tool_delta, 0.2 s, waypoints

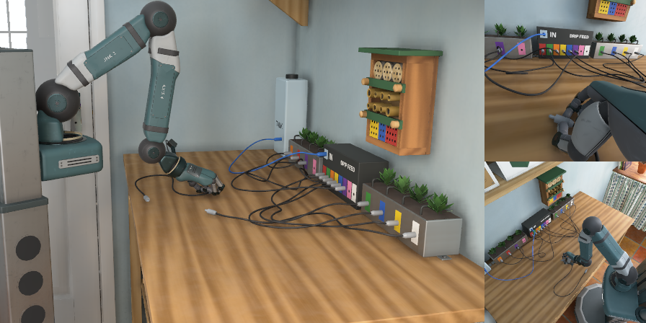R -86 483 1664, 25 80 54, 93 -6 -35, 1, tips 19 35 106, 19 58 108, 6 45 63. Base. Camera 479, 0 22 97, 100 -2 0

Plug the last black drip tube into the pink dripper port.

R501501502490524510499t499502500i500496498m500499500 B500500500
